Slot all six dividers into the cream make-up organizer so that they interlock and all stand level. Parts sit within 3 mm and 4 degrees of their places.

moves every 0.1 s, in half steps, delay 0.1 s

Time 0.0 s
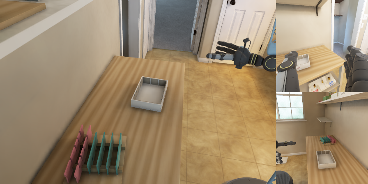C536 R609624517417507556556512582153t500408676i530590678m500590678r470590678e676508508

hold
B505500500
B518500500
B532500500
B539500500
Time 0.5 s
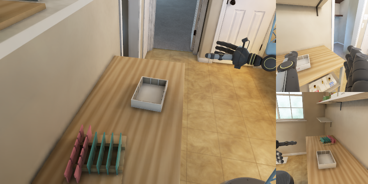C536 R606624517417506556556512582153t500408676i530590678m500590678r470590678e674508508

B533500501
B518500501
hold
hold
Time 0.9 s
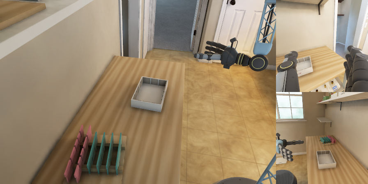C536 R593625517417507556556512582153t500408676i530590678m500590678r470590678e661508508

hold
hold
hold
hold
